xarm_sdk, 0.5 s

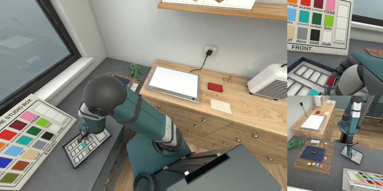R 308 464 26, -21 46 -86, 91 41 0, 15, tips 15 25 124, 15 66 126, 7 44 67. Base. Camera 8 146 710, 54 -22 -81, -37 -93 0
arm.set_servo_cartesian([308.1, 464.2, 26.3, -179.9, -30.4, 114.1])
arm.set_gripper_position(134)
arm.move_thumb(14.8, 24.9, 124.4)
arm.move_index(15.4, 66.3, 126.0)
arm.move_middle(6.6, 43.7, 67.4)
base.move(0.0, 0.0, 0.0)

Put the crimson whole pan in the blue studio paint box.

arm.set_servo_cartesian([308.0, 464.3, 26.3, -179.8, -30.5, 114.1])
arm.set_gripper_position(182)
arm.move_thumb(14.7, 22.0, 124.5)
arm.move_index(15.3, 70.8, 126.2)
arm.move_middle(6.6, 43.8, 67.6)
